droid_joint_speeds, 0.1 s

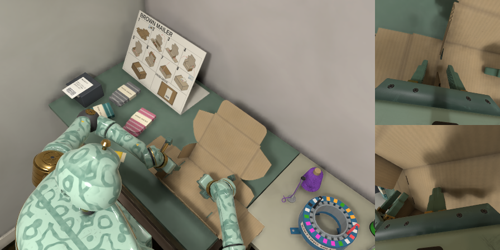R joints 46 24 -56 92 85 -77 69, 481 -19 15, 14 58 -80, 6 -82 -58, 0. L joints 69 39 -92 118 60 -94 112, 465 137 39, 53 -1 -85, -4 -100 -1, 48. Torso joints 381. Base. Camera -30 -419 1258, 45 43 -79, 69 -72 0

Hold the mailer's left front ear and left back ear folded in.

[0.00, 0.00, 0.00, 0.01, 0.00, 0.00, 0.01, 1.00, -0.02, -0.10, 0.01, -0.21, -0.05, 0.12, -0.11, 0.56, -0.001, 0.000, 0.000, 0.00]
